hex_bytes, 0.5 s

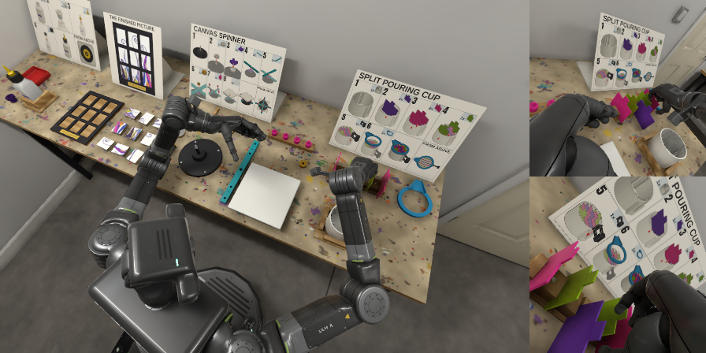R 308 780 404, 38 92 -2, 43 -15 89, 26, tips 15 18 125, 15 75 126, 6 44 75, -9 40 66, -21 39 59. L -57 635 441, 62 46 -64, -66 -13 -74, 96, tips 15 12 123, 21 -106 124, 4 -106 125, -13 -107 122, -28 -104 102. Camera 899, -2 88 47, 100 2 0

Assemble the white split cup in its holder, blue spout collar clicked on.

8547E58C47E17FB810BB3800800800800800800800800800800800800800800800800800800800800800000800800800800800800800800800800800800800800800
